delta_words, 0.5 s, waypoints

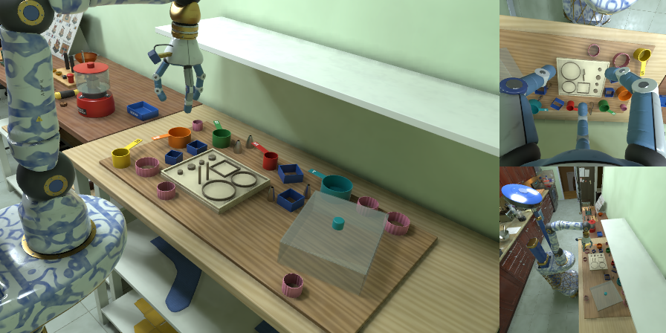R -140 404 956, -6 100 -3, -38 1 92, 81, tips 0 -54 147, 40 23 147, -40 23 147. Base. Camera 1585, 3 52 85, 100 -6 0

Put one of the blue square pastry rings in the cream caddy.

R left 26 down 96 away 75 cw 21 tipright 2 close 27t500512500i490494499m510494499 B500500500
